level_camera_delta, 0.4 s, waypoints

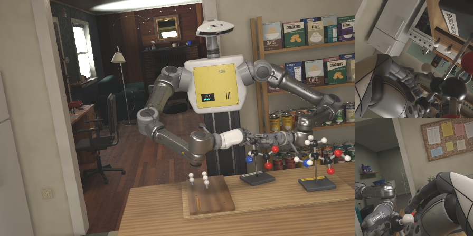R 239 446 1629, 57 49 66, 82 -41 -40, 10, tips 16 37 134, 27 65 136, 7 61 135, -11 47 60. L 294 472 1685, -67 -32 -67, 74 -21 -64, 12, tips 16 -36 134, 25 -65 136, 7 -65 135, -11 -43 71. Base. Camera 648, -2 19 98, 99 12 0

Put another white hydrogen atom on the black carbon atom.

R503500498500496499490t502514496i497489497m500493497r500499500 L500500500500500500499t500500500i500500500m500499500r500500501 B500500500
